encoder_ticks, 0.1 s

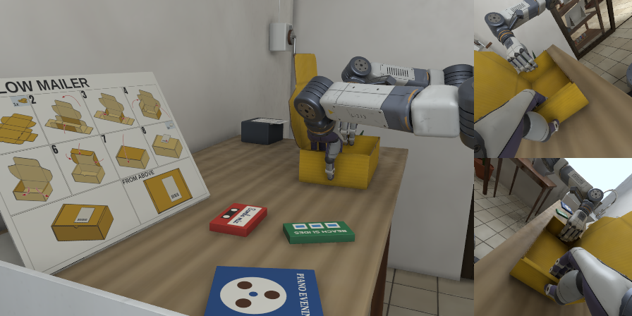R joints 66 27 -59 65 97 -77 -61, 628 -102 846, 0 6 -100, 0 100 6, 5, tips 15 32 125, 20 52 124, 4 52 125, -13 54 121, -28 53 109. L joints 67 31 -66 61 105 -73 -70, 630 140 808, 1 -7 -100, 0 100 -7, 5, tips 16 -45 122, 21 -65 125, 4 -66 124, -12 -66 121, -27 -66 109. Torso joints 612. Base. Camera 445 1091 1079, 40 -89 -24, -91 -41 0
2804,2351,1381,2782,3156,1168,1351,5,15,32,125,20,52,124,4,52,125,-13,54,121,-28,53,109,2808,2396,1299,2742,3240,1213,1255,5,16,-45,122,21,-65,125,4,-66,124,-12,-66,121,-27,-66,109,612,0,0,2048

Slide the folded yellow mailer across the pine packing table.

2801,2357,1383,2796,3158,1171,1357,0,16,47,120,20,47,122,4,50,123,-12,54,121,-27,51,109,2807,2402,1299,2756,3240,1216,1261,0,16,-53,118,21,-59,124,4,-66,124,-12,-65,121,-27,-67,109,612,29,0,2048
